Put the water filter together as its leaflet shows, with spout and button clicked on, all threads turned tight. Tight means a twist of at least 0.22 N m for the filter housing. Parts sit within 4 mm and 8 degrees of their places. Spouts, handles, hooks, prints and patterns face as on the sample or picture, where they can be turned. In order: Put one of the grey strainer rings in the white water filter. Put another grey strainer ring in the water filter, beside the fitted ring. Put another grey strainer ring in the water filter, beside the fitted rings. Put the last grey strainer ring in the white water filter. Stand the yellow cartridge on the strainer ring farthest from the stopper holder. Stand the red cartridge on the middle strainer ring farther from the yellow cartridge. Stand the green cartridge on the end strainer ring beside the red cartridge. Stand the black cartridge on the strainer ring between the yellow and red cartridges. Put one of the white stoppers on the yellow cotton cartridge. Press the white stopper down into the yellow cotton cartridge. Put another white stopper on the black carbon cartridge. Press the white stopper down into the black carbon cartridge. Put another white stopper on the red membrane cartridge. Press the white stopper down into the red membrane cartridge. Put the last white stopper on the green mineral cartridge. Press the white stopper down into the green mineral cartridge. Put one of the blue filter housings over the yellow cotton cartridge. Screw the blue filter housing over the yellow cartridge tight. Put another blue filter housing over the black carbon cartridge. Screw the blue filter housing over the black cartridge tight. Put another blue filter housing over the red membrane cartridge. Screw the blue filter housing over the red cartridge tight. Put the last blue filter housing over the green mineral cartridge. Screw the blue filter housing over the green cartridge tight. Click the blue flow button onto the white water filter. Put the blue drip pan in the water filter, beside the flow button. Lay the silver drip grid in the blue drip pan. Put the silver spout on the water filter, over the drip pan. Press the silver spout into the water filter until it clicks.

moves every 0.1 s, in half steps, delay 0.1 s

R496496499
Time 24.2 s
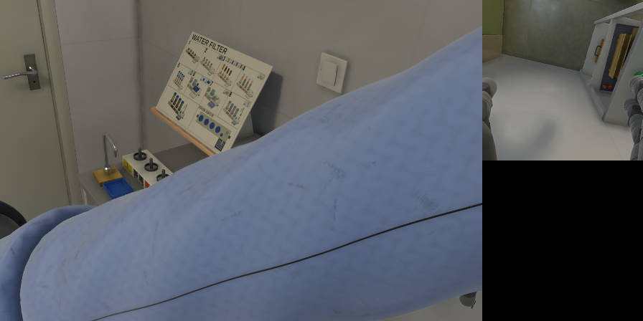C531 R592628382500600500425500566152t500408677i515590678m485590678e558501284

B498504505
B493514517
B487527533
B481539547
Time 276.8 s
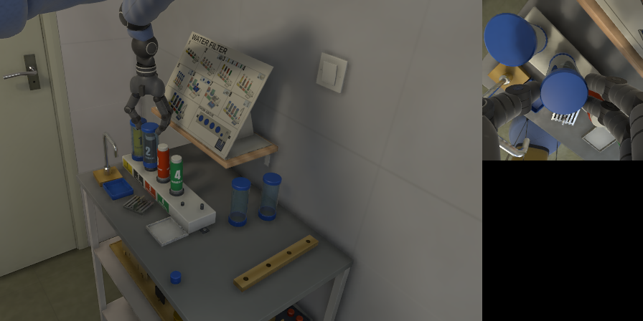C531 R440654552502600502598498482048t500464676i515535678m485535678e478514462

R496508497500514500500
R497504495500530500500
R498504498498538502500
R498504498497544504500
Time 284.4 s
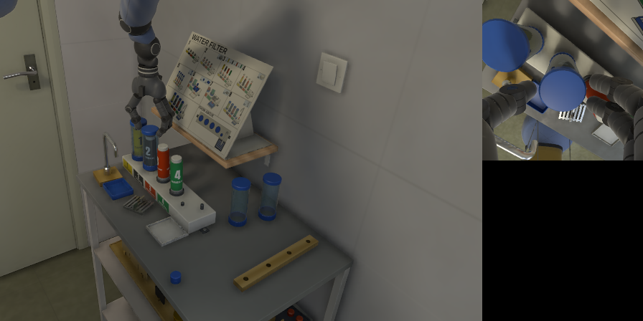C531 R440655551500600500595500470060t500458677i515541678m485541678e466500465

Rt500500499i500495500m500495500e508526501
R496498497500502500500t500499500i500495500m500495500
Rm500495500e510526499
R496496497500502498500t500503500i500499500m500499500
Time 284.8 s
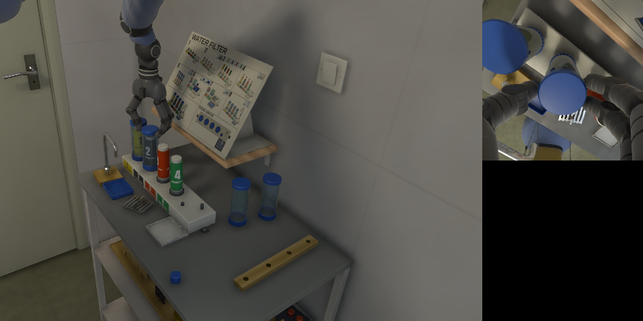C531 R440656552500600500595500470053t500460677i515535678m485535678e469503465

Rt500512498i500495499m500494499
Rt500518496i500488497m500488497
Rt500520495i500485496m500485496
Rt500521495i500483496m500483496
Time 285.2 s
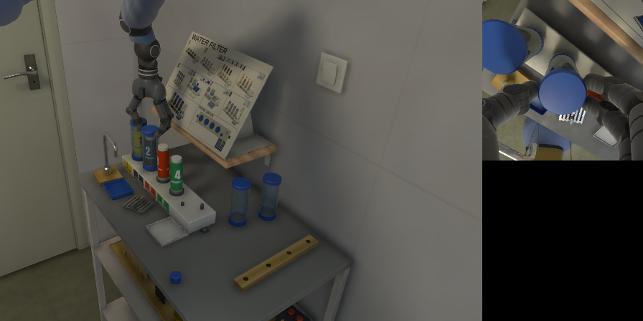C531 R440656552501600500595499469050t500462677i515534678m485534678e470505465

R498496498500518500500
R498496498500558500500m500483496
R498496498502594500500
R498496498502610500500
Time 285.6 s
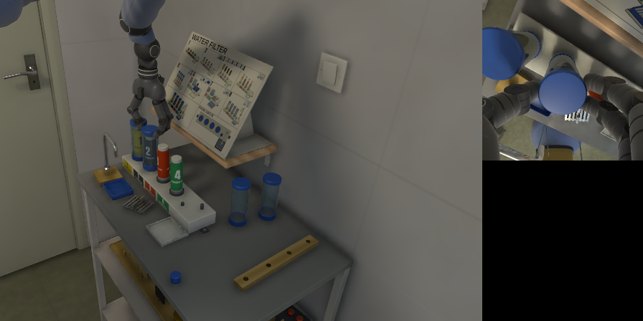C531 R440656552501600500588499452048t500462677i515533678m485533678e471507464

R496496499500612500500
R496496499500612500500
R496496499500612500500
R498496500500610500500
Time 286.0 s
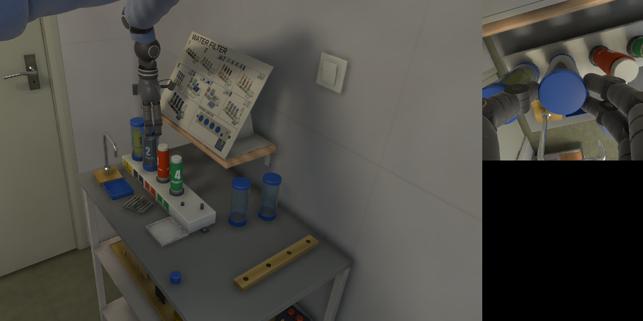C531 R440656551501600500527500404048t500462677i515533678m485533678e478518462

R498496500500610500500e508546497
R496496499502608500500
R496494499502608500500
R498494500500606500500
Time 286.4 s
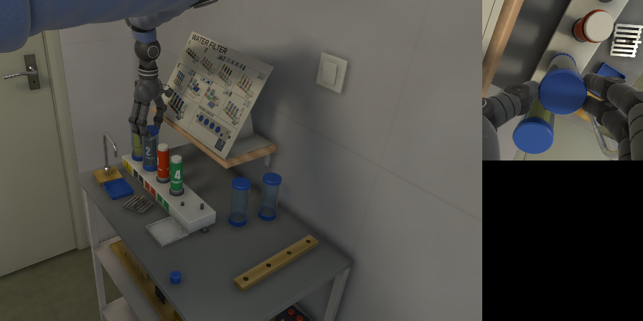C531 R440656551500600500449500414048t500462677i515533678m485533678e482527460

R498494502500606500500
R496494501500606500500e498536498
R496494499502604500500
R498494502500606498500
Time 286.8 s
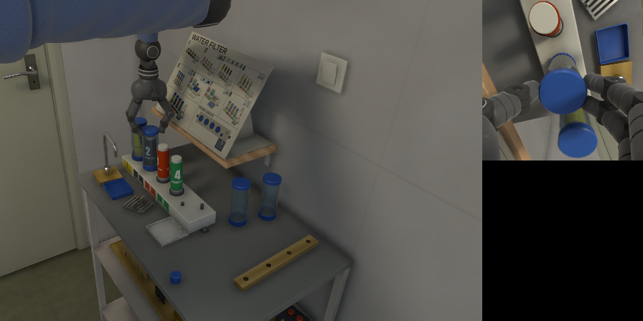C531 R440656551500600500403500474048t500463677i515534678m485533678e484535458

R498494502500606500500
R498494502500604500500e494532499
R498494500502602500500
R498494502502602498500
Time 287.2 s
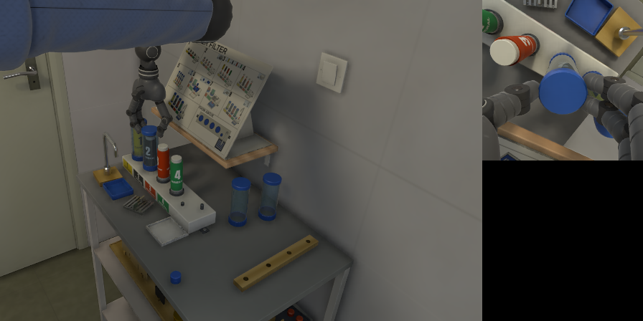C531 R440657551500600500412500548048t500463677i515534678m485533678e485542457

R498492502500602500500
R498492502500600500500e490524502
R498492502500600500500e492520501
R498492502502602498500e492522501
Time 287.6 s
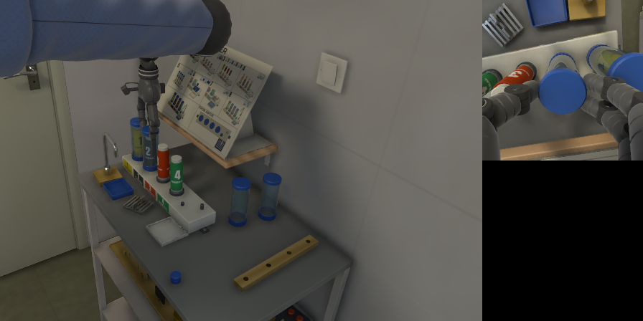C531 R440657551500600500468500595048t500462677i515533678m485533678e485549456

R498492500502602500500e494522501
R498492500500592500500t500515496i500489497m500489497
R496490499500556500500t500504499i500497499m500497499
R496488499500522498500t500499500i500501500m500501500e493490505
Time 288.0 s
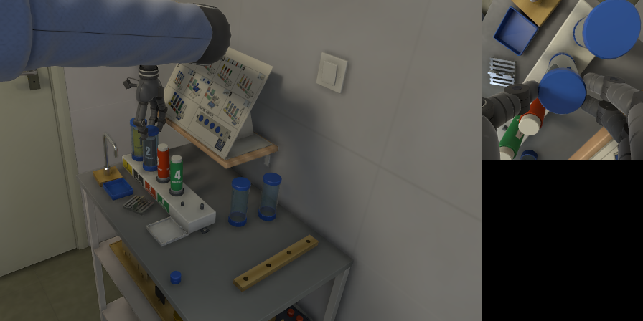C531 R440657551500600500538500593048t500462677i515533678m485533678e485553455

R496484499t500498500i500502500m500502500e495482505
R496480497500490500500t500497500i500503500m500503500
R496488497500452500500t500497500i500505500m500506500
R496496497500416500500t500496500i500507500m500507500
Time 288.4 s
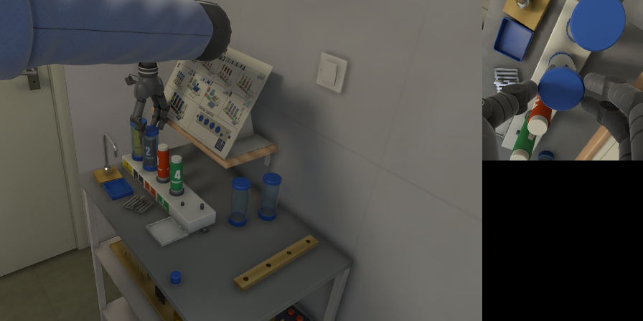C531 R440654551500600500545500589054t500459677i515535678m485535678e486551455

R496500499500400500500t500499500
R496498499500396500500i500503500e495470509
R498498498500396498500
R496496497500396498500
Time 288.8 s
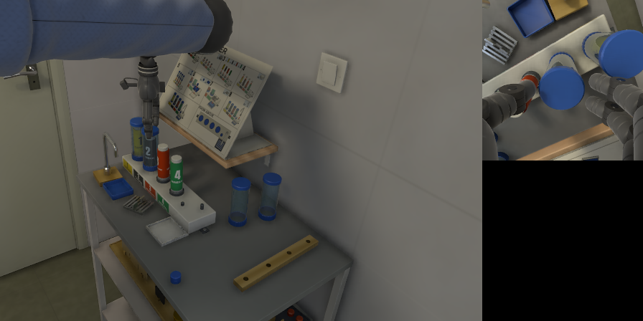C531 R440655551500600500479500598062t500456677i515541678m485541678e486546456

R496496497500396500500
R498496498498396500500
R498496498498398500500e486470512
R496498499500398500500
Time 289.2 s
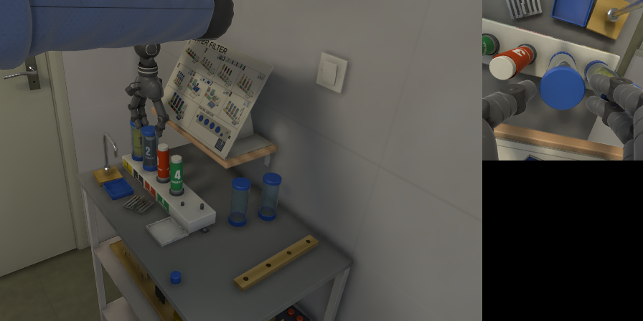C531 R440654551500600500418500557062t500456677i515541678m485542678e486540457

R498496500500396500500
R498496498500396500500
R496496497500396500500e487468508
R498498498500396498500
